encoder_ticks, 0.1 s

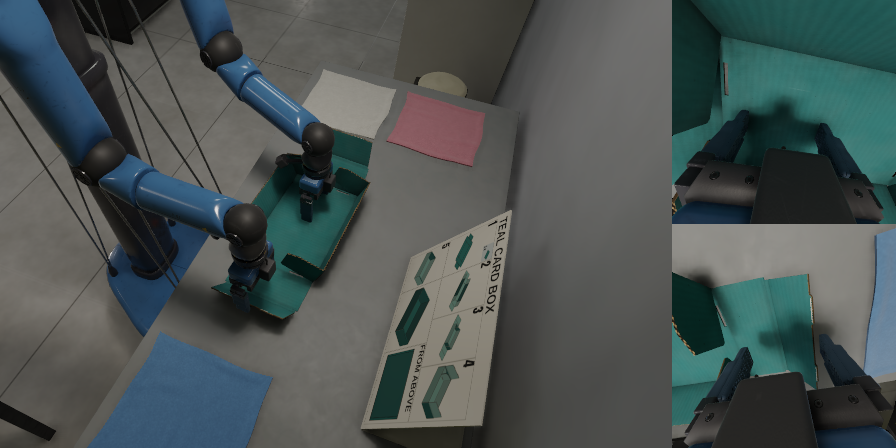R joints 6 4 93 0 -97 -2, 455 -254 71, -1 1 -100, -7 -100 -1, 94. L joints -22 13 70 0 -84 18, 477 53 15, 0 0 -100, -7 -100 0, 94. Torso joints 788. Base. Camera 721 -658 934, -15 58 -80, 94 33 6
2117,2092,3103,2052,942,2025,94,1795,2200,2849,2048,1094,2257,94,788,0,0,2048

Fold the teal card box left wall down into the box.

2107,2097,3078,2052,963,2034,94,1794,2207,2810,2047,1122,2258,94,787,0,0,2048
